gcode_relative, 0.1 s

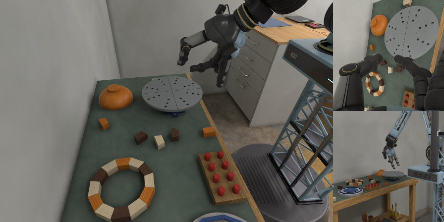R 592 65 239, 59 -34 -73, -81 -19 -56, 26, tips 0 -26 176, 30 122 159, 0 23 178, -30 122 159. Base. Camera 693 597 490, -4 -78 -63, -100 6 -1

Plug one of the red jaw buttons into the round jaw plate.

G91 G1 X-1.7 Y7.2 Z-3.5 A4.5 B-0.6 C-5.3 S26.0
